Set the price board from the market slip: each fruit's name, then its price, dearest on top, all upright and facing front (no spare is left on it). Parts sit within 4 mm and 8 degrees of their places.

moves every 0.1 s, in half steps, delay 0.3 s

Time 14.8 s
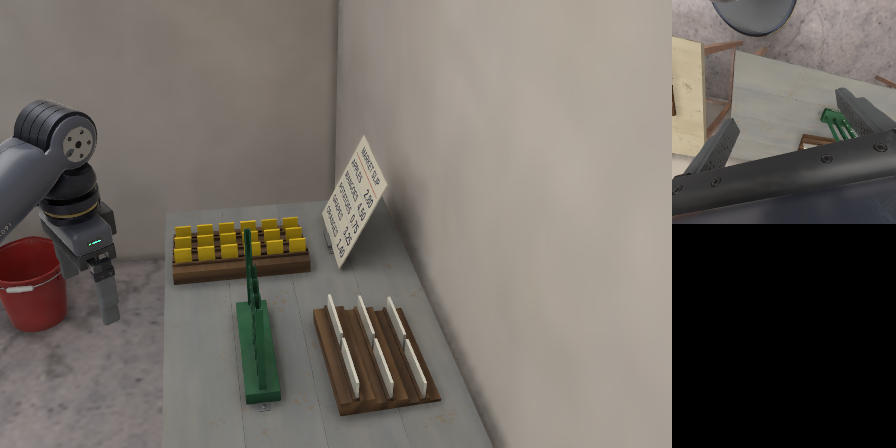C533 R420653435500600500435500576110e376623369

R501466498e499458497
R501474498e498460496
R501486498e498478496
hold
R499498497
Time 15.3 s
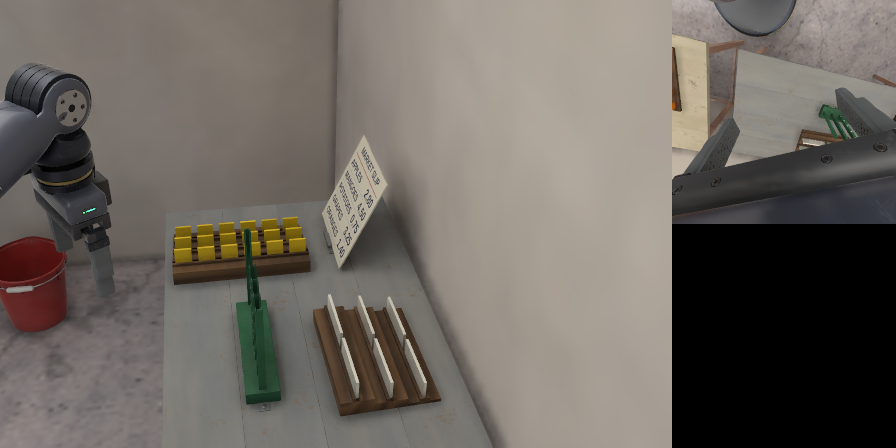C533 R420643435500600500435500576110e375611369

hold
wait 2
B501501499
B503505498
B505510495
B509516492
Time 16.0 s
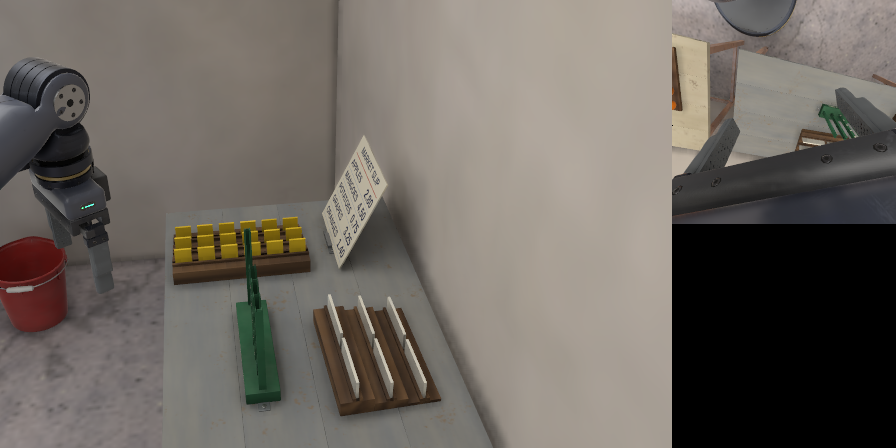C533 R420643435500600500435500576110e375611369

B512522489
B515527487
B518532485
B521537482
B524541479
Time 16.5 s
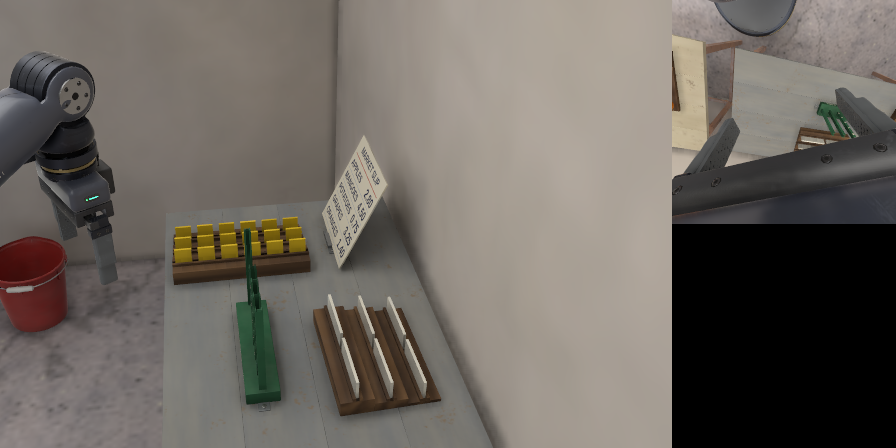C533 R421643443500600500438500578110e373611379

B526545478
B528549476
B530553474
B532555473
B534558471
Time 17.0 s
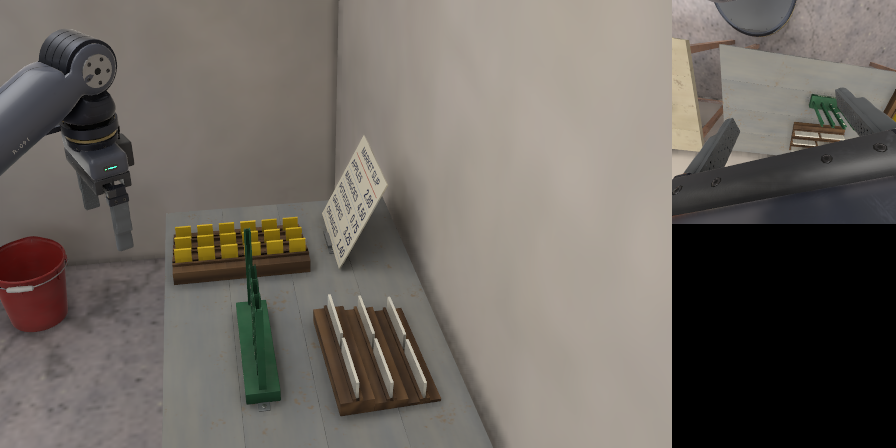C533 R423643464500600500444500583110e371611404

B535559470
B536561469
B536562469
B536562469
B536562469
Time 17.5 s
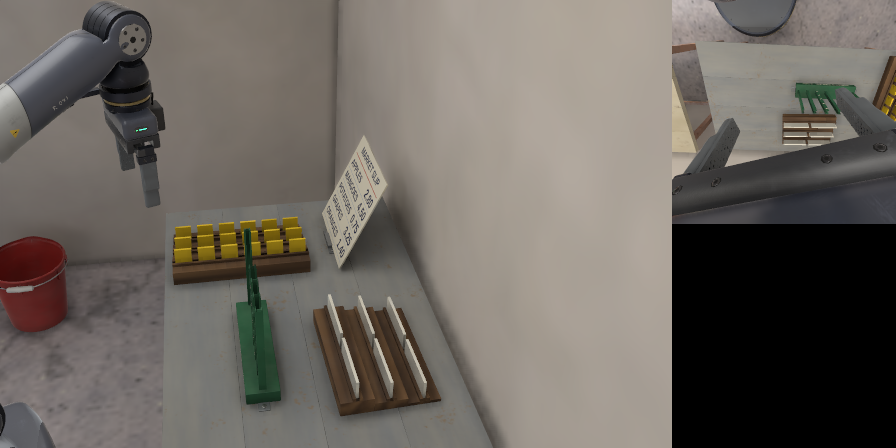C533 R428643490500600500453500588110e370611439

B537563469
B536562470
B536561470
B534558471
B532554473
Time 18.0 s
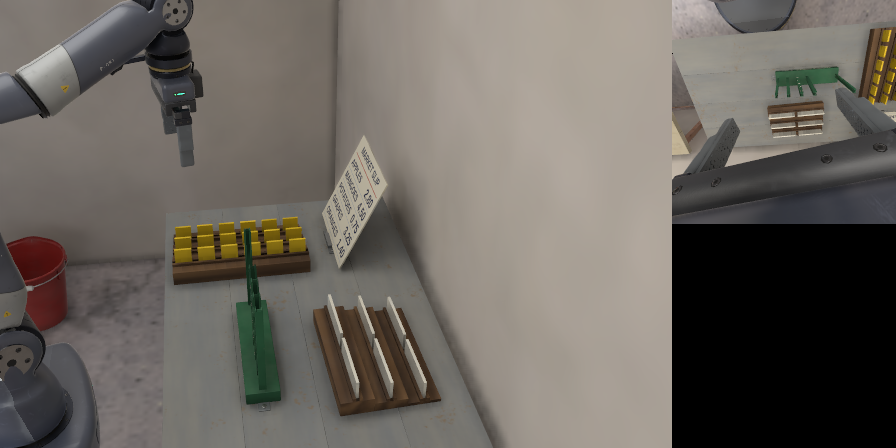C533 R438643521500600500464500593110e374611476

B530552474
B528549476
B526546478
B524541479
B521537481
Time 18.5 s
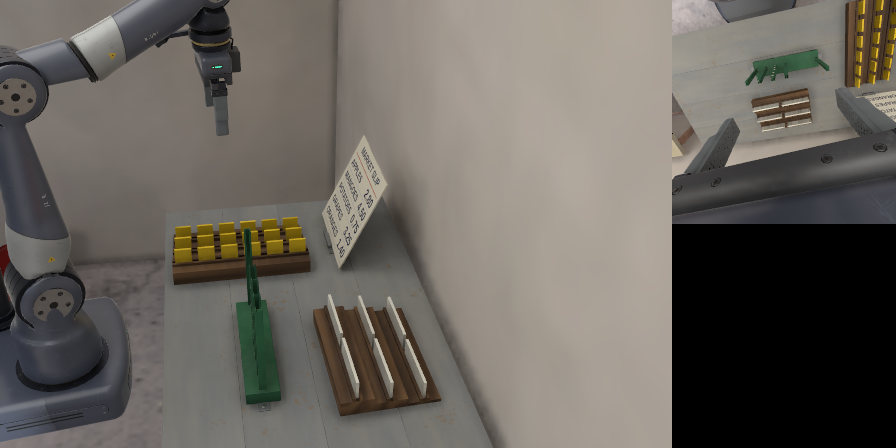C533 R450643549500600500474500597110e381611508

B518532484
B515527487
B512522489
B509517492
B506511495
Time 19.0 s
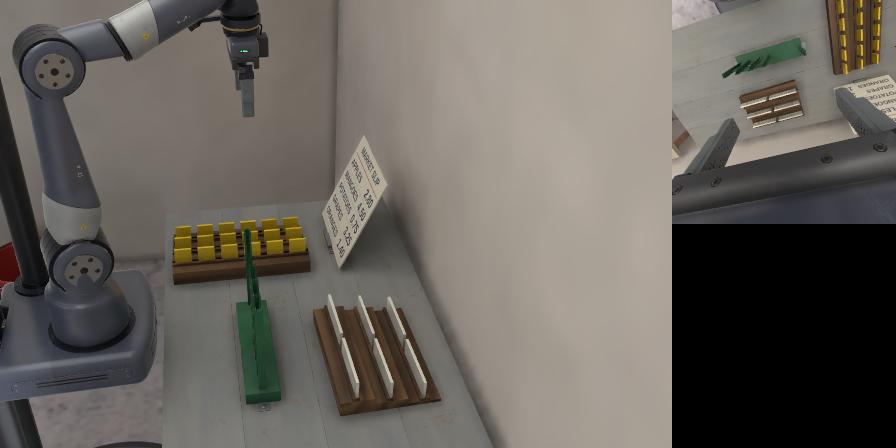C533 R458643563500600500480500598110e387611528

hold
hold
hold
hold
hold
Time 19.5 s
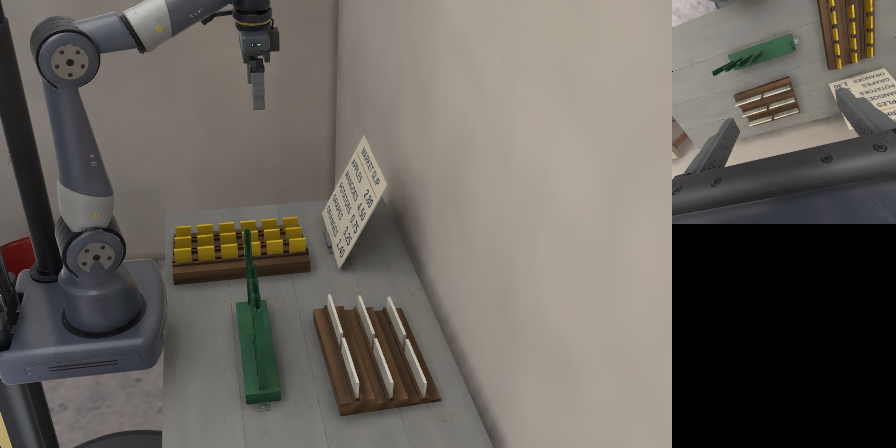C533 R462643568500600500483500598110e389611533

hold
R505506496500506500500
R511516493500516500500
R526540488500534500500
R541564483500552500500
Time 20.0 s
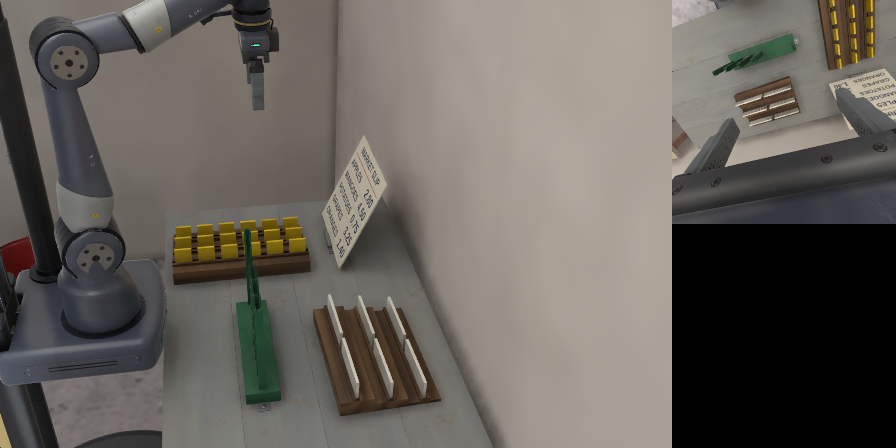C533 R462643568500600500484500599110e389611533

R552582480500564500500
R555588479500570500500
R553588478501570498500
R554590477499570497500
R554590477498570499500
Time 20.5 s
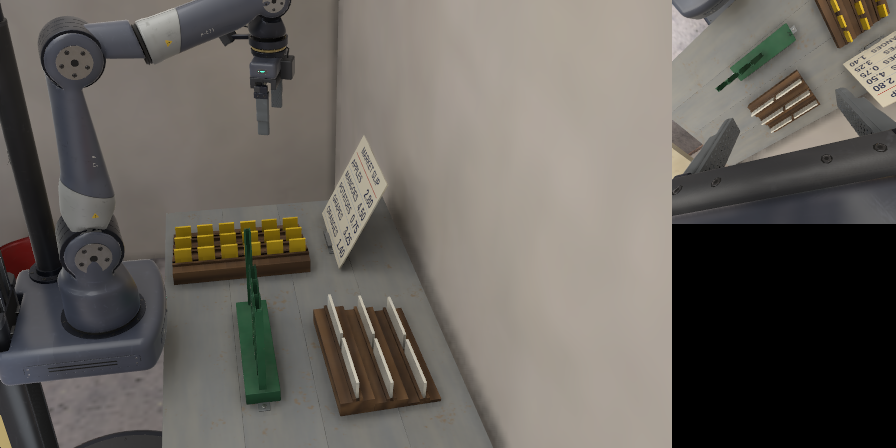C533 R473661564500600500533500595110e395611535

R555590479500570500500
R555592479501570498500
R553588478499570497500
R554590477498570499500
R555590479500570500500
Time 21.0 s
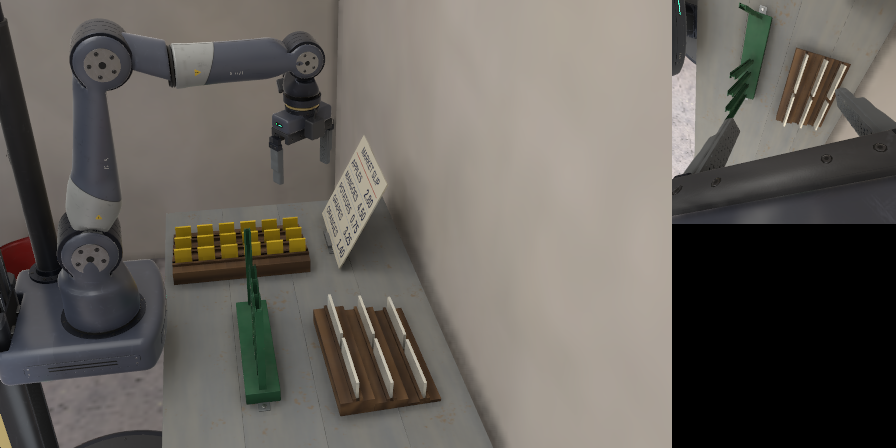C533 R488686558500600500584500555110e408613537

R553588478501570498500
R553590478499570497500
R553590478499572497500
R555588479501570498500
R555590479501570498500
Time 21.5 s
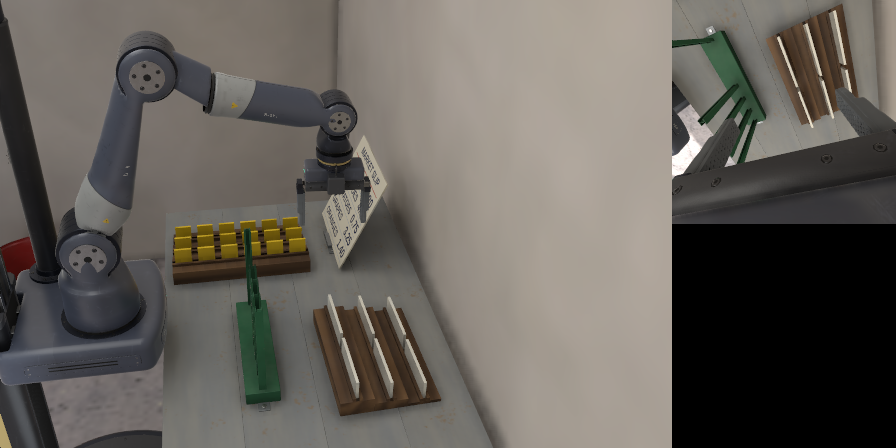C533 R501708553500600500600500498110e426621539

R553592478500570500500
R553590478498570499500
R553588478499570497500
R551584482501566498500
R545574483501560498500
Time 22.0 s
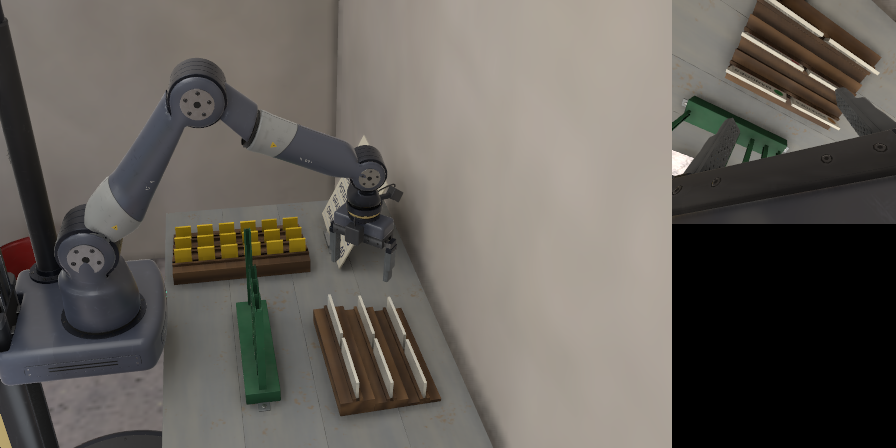C533 R517733547499600500577500437110e446634539

R532552486498544499500
R517526491498524499500
R504508498
R498502499501502498500
hold
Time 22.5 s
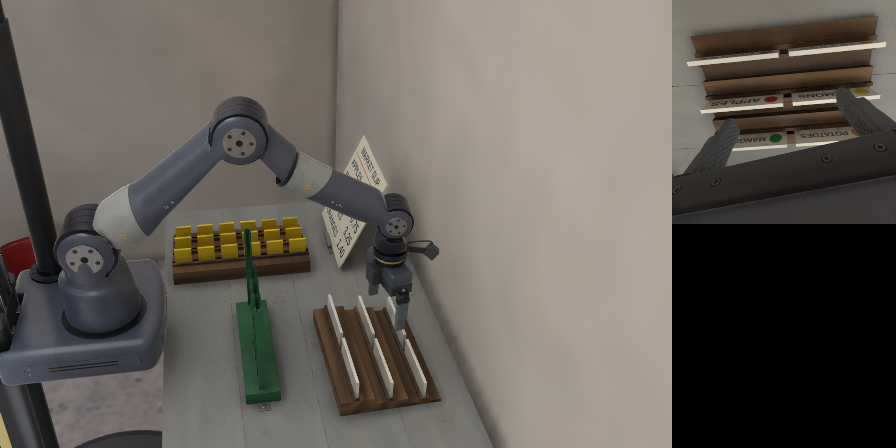C533 R529753543500600499534500406110e458648538

R498498499
hold
hold
R498496499
hold
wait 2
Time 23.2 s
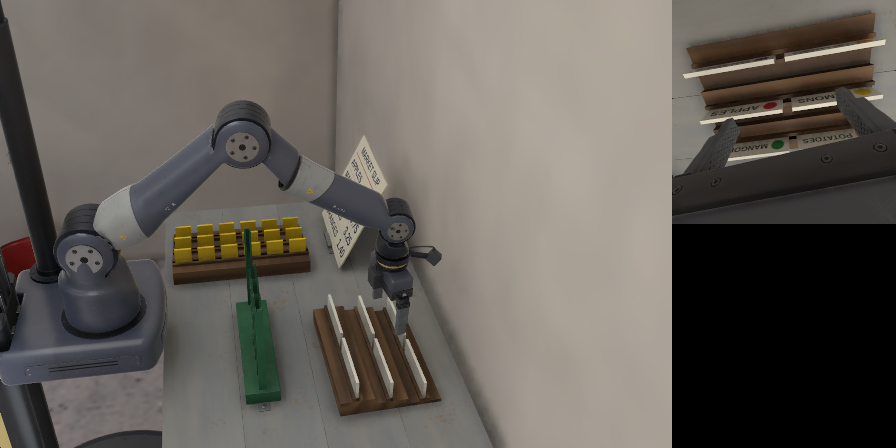C533 R529753543500600500533500406110e458648538

R494498494500492500460
R487498487500480500460
R476498474500456500460
R466498460500432500460
R459498452500416500460
R456498450500410500460
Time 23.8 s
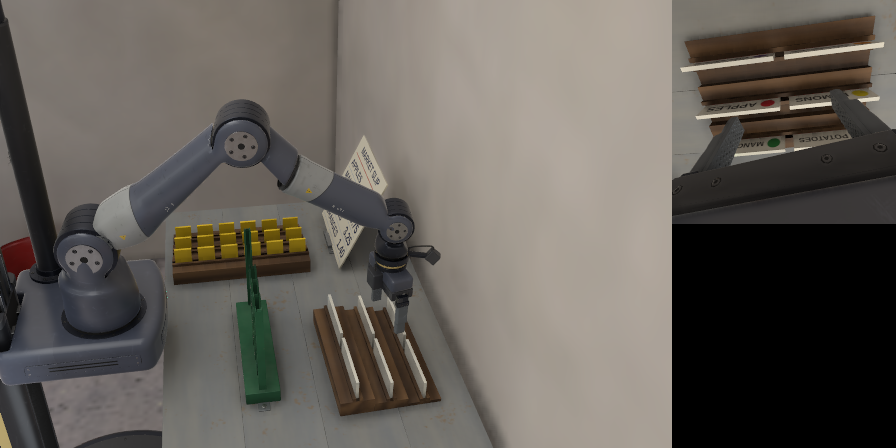C533 R526753540500600500549500413086e457646536

R454498449500408500460
R456500450500410500463
R457508451500414500500
R460518455499420502500
R472522469499444502500
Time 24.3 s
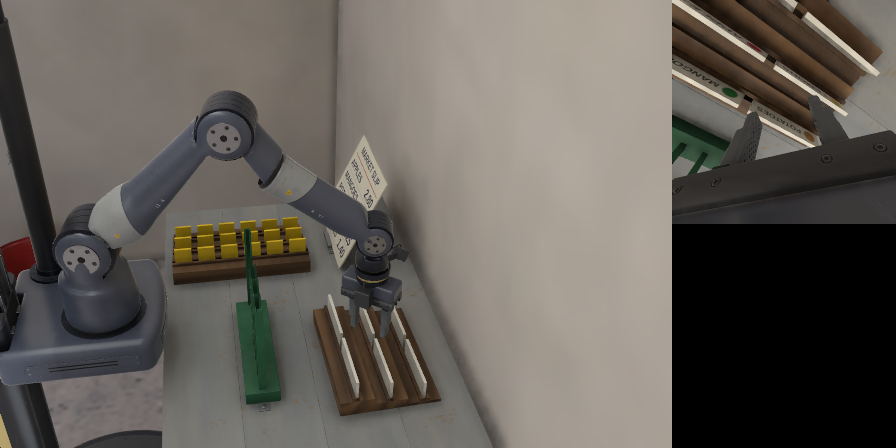C533 R516753528501600500595499469045e451639529

R484522483500470500500
R494514494500488500500
hold
hold
R498498499500500500500
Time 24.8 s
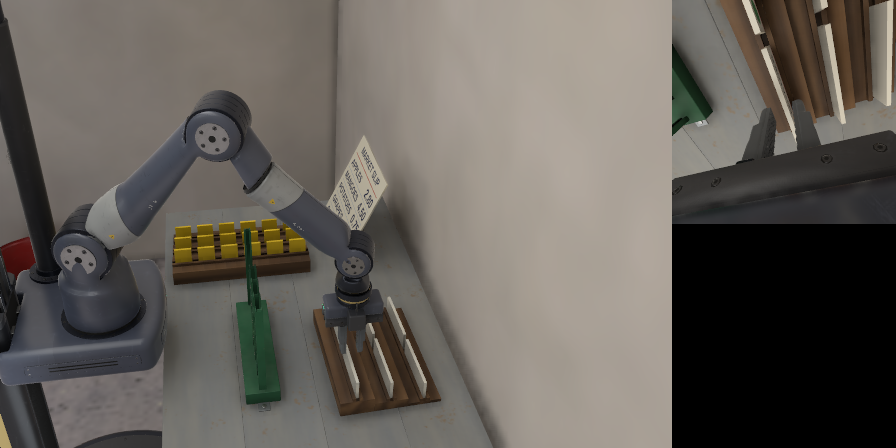C533 R509758520500600500598500521022e451638526

hold
R498500499
R497514501
R498530499
R498538499
R500538500
R498530499
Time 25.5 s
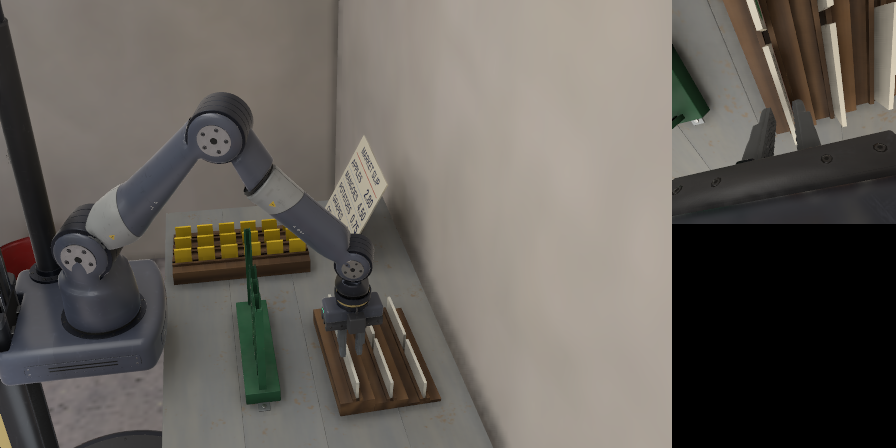C533 R509760520500600500598500521022e452640526

R498516499
R498506499
hold
hold
R500498500500500500478
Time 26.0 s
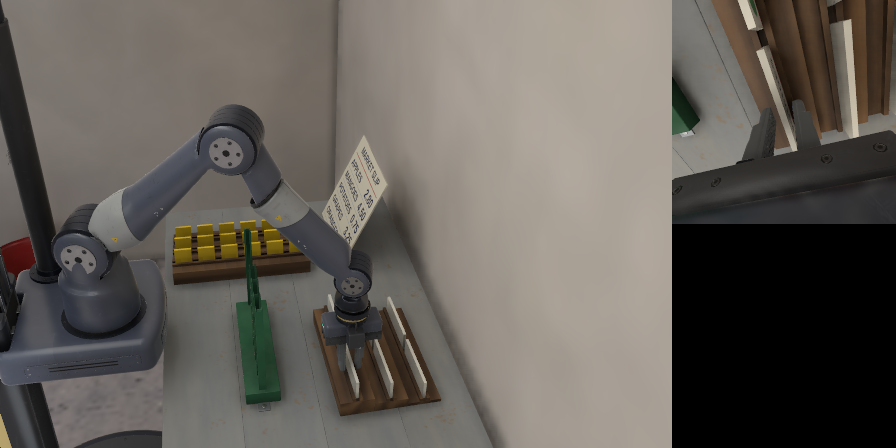C533 R509768519500600500598500521022e456644525

hold
R497498501
hold
hold
hold
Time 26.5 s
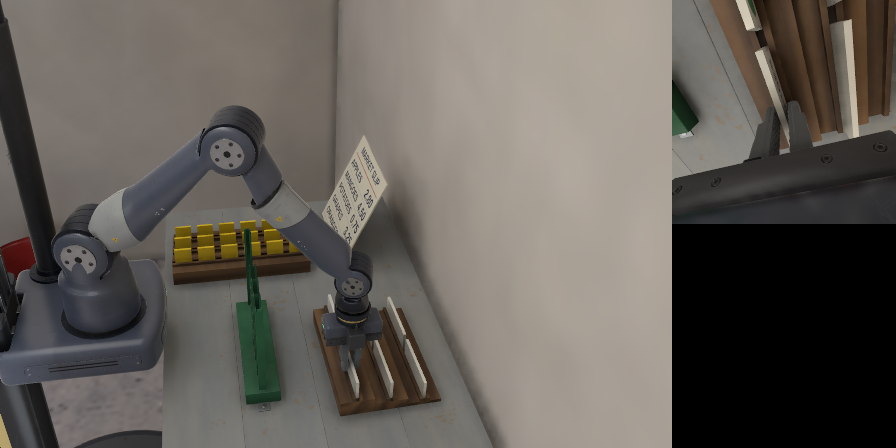C533 R509768520500600500598500521005e456644525

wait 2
R498488499
R498474499
R498446499500498500500
R493422503500492500500
R483402513500474500500
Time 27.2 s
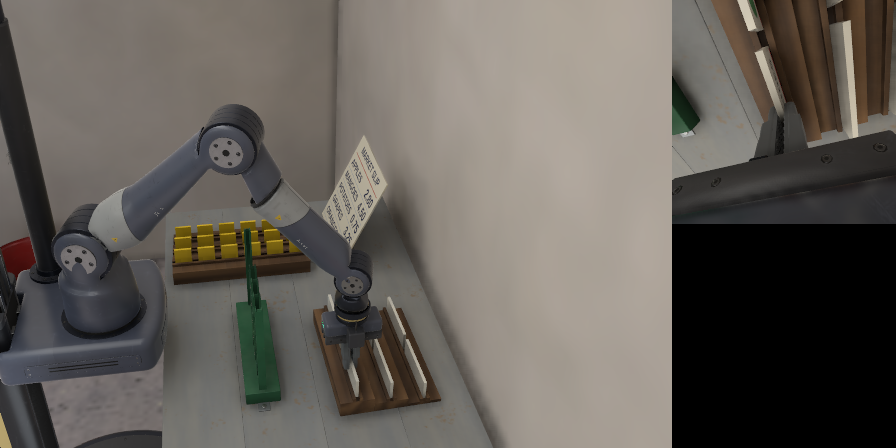C533 R509765520500600500598500521005e455643525

R468398523500452500500
R455396531500428500500
R448398539500414500500
R445398541501408503500
R441396544501404503500
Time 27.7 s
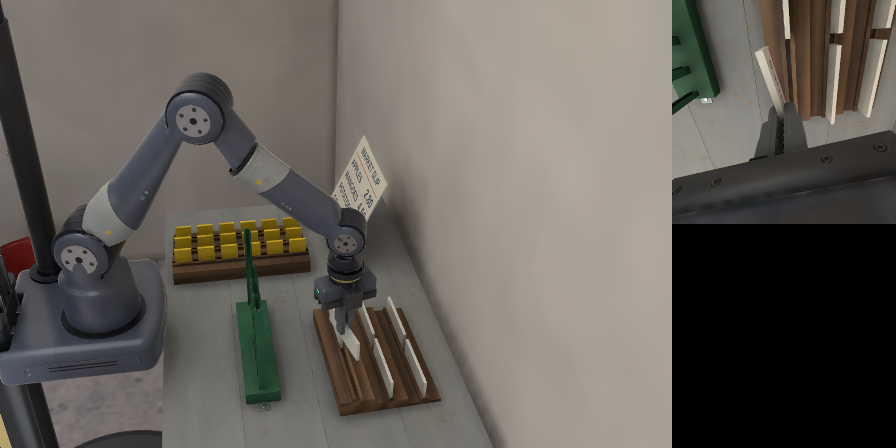C533 R501738525501600499580499560005e438628529

R442406542499406502500
R444420543500406500500
R444450543502406501500
R444476543501406503500
R445494541499406502500
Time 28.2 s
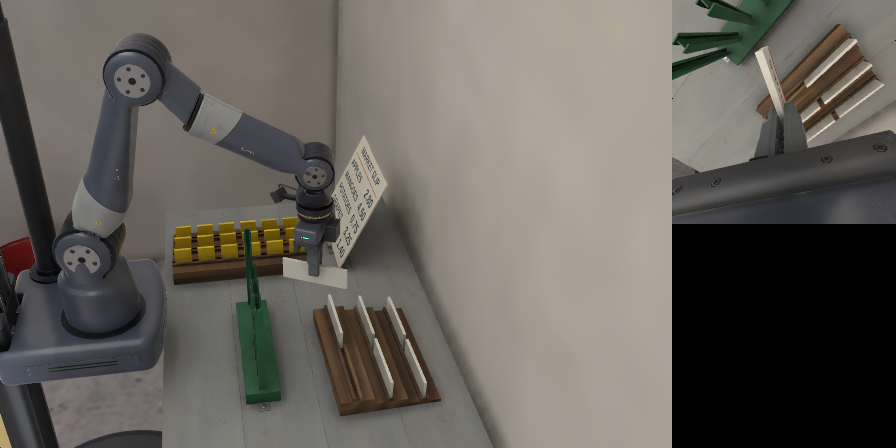C533 R488715536501600499513500599005e414615533

R445498541500404500500
R445498541500404500500
R445498541502406501500
R445500541502406501500
R445500541500408500500
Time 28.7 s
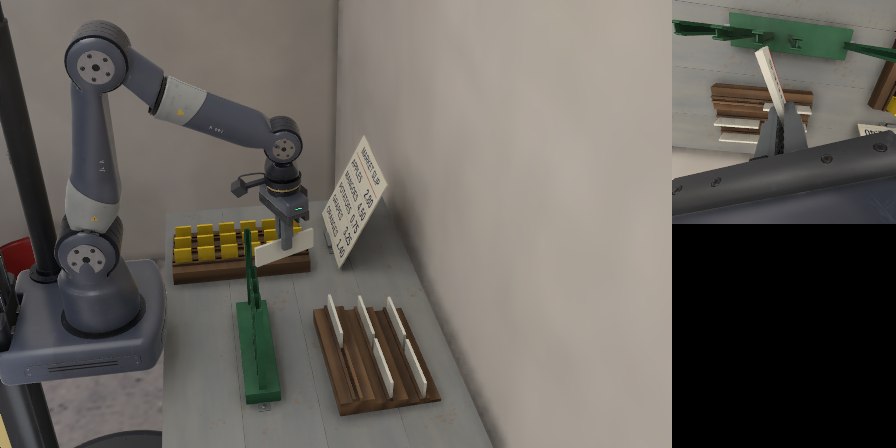C533 R472712548501600499431501572005e400612534

R447498541500412500500
R453498535502420501500
R467500524501442503500
R483500513500468500500
R493500503500488500500
